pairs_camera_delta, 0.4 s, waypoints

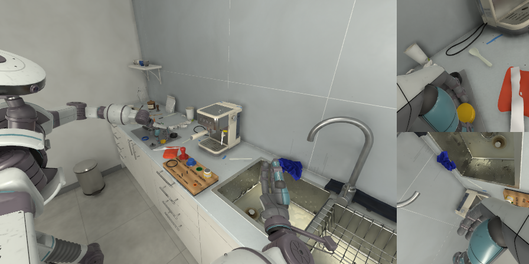R 238 111 577, 6 -95 31, 7 31 95, 36, tips 21 30 153, 34 86 155, 9 86 155. L -276 61 1396, 5 89 45, -72 34 -60, 41, tips 22 -25 154, 34 -87 155, 9 -86 155. Base. Camera 696, -5 -89 -45

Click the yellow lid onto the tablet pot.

R: position x=+0 y=+0 z=+1 thumb thumb_x=+0 thumb_y=+0 thumb_z=+0 middle middle_x=+0 middle_y=+0 middle_z=+0 | L: position x=+0 y=+1 z=+1 rotation rx=+0.1 ry=+0.0 rz=+0.0 grip=-18 thumb thumb_x=+0 thumb_y=-5 thumb_z=-1 index index_x=-1 index_y=+5 index_z=-1 middle middle_x=+0 middle_y=+4 middle_z=-1 | base forward=+0 left=+0 turn_left=+0.0
